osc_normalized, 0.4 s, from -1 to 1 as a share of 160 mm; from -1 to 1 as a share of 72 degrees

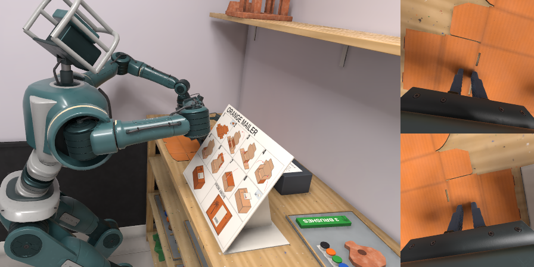R 535 -4 841, 33 -5 -94, -13 -99 1, 20. L 571 266 837, 20 -3 -98, -13 -99 0, 20. Base. Camera -28 -1097 1408, 41 84 -37, 91 -41 8

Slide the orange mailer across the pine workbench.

[-0.001, -0.001, -0.030, 0.000, 0.000, 0.000, 0.64, 0.002, 0.002, -0.032, 0.000, 0.000, 0.000, 0.64, 0.000, 0.000, 0.000]
